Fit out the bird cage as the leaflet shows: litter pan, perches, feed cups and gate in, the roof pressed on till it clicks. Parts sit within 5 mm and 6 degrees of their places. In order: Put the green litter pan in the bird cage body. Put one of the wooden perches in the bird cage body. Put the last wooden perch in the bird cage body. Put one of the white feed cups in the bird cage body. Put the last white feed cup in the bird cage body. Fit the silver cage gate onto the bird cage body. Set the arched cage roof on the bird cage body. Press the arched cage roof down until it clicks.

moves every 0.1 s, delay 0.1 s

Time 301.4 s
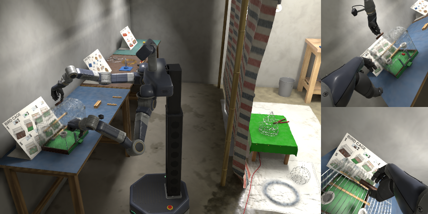C527 R324708685495600502403495525024t515527625i521566625m504566625r487567622l472569610e397690735 L370729613467591526572542445057t514489624i524417625m507418625r490459566l479461560e462742591

Rt500505500i500495500m500495500r500494500l500494500
Rt500505500i500495500m500495500r500494500l500494500
Rt500505500i500495500m500495500r500494500l500494500
Rt500506500i500495500m500495500r500494500l500494500
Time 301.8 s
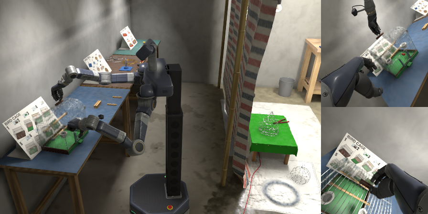C527 R324708685495600502403495525010t515535625i521560625m504559625r487558622l472560610e397690735 L370729613467591526572542445057t514489624i524417625m507418625r490459566l479461560e462742591

Rt500505500i500495500m500495500r500494500l500494500
Rt500505500i500495500m500495500
Rt500502499i500497500m500499500
R502501502t501513495i499494497m500497498
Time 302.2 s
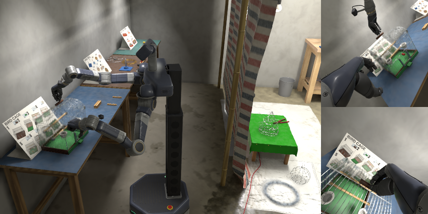C527 R324708685495600502403495525000t515541625i521554626m504553626r487551622l472553610e397690735 L370729613467591526572542445057t514489624i524417625m507418625r490459566l479461560e462742591

R502503502t503527488i499486494m501493497
R501506502t504531485i498484493m501492496e499500502
R501507501t503520491i498488495m500495498
R501508501t503519490i499486494
